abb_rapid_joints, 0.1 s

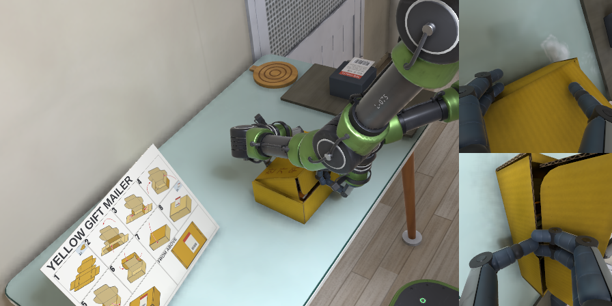R joints -49 -7 91 -5 -81 53, 409 21 81, 72 -5 -69, 69 -4 72, 0, tips 0 -5 128, 12 3 130, -12 3 130. L joints -10 23 46 67 -84 45, 568 -36 90, 18 -52 -84, -51 -78 37, 98, tips 0 59 145, 12 -55 146, -12 -56 147. Torso joints 735. Base. Camera -109 933 1114, 51 -56 -65, -81 -57 -14
T_ROB_R: MoveAbsJ [-49.1,-6.8,91.1,-5.2,-80.6,53.3], vmax, fine, tool0;
T_ROB_R: g_MoveTo 0.0;
T_ROB_R: Set_thumb [0.0,-4.7,128.2];
T_ROB_R: Set_index [11.5,3.3,130.5];
T_ROB_R: Set_middle [-11.5,3.2,130.4];
T_ROB_L: MoveAbsJ [-10.2,23.3,46.5,67.0,-83.5,44.6], vmax, fine, tool0;
T_ROB_L: g_MoveTo 97.8;
T_ROB_L: Set_thumb [0.0,59.4,144.8];
T_ROB_L: Set_index [11.5,-55.2,146.4];
T_ROB_L: Set_middle [-11.5,-55.7,147.1];
Set_torso [735.1];
Set_base [0.0,0.0,0.0];

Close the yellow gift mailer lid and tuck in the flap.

T_ROB_R: MoveAbsJ [-49.1,-6.7,90.2,-5.0,-79.9,53.4], vmax, fine, tool0;
T_ROB_R: Set_thumb [0.0,-4.1,127.7];
T_ROB_R: Set_index [11.5,2.8,130.2];
T_ROB_R: Set_middle [-11.5,2.8,129.5];
T_ROB_L: MoveAbsJ [-10.4,23.9,44.6,66.7,-82.6,43.5], vmax, fine, tool0;
T_ROB_L: g_MoveTo 83.2;
T_ROB_L: Set_thumb [0.0,55.4,145.8];
T_ROB_L: Set_index [11.5,-55.6,146.4];
T_ROB_L: Set_middle [-11.5,-55.6,147.4];
